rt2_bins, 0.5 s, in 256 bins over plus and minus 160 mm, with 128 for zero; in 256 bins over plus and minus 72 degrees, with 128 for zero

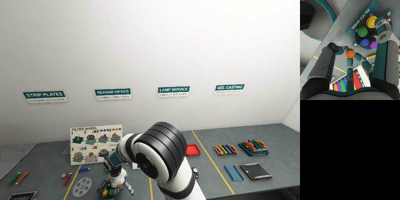R 384 333 949, 0 -1 -100, 98 -20 0, 21, tips 0 -17 145, 90 -29 145, 11 16 146, -11 15 146, -89 -29 145. Base. Head -6 27. Camera 33 180 1714, 89 -9 -45, -10 -100 0

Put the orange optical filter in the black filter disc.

0 146 205 134 129 128 120 245 128 128 128 128 128 128 128 128 128 128 128 128 128 128 128 128 128 128 128 128
